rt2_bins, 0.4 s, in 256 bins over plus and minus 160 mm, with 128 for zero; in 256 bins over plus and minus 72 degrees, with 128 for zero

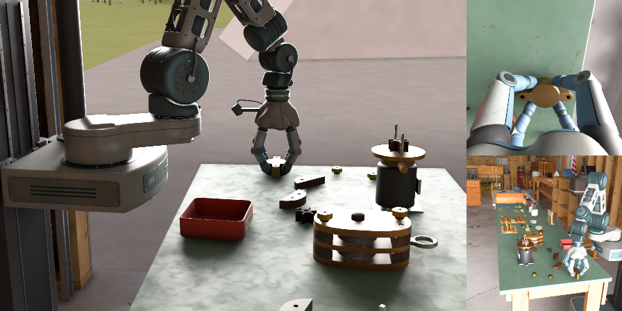R 401 285 24, 0 0 -100, 65 76 0, 47, tips 0 -32 157, 34 0 157, 0 34 157, -32 0 157. Base. Camera 549 -1211 449, -16 95 -26, 99 17 0

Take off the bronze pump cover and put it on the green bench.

0 128 128 127 128 128 128 168 128 108 135 155 128 139 128 156 139 101 128 139 128 128 128
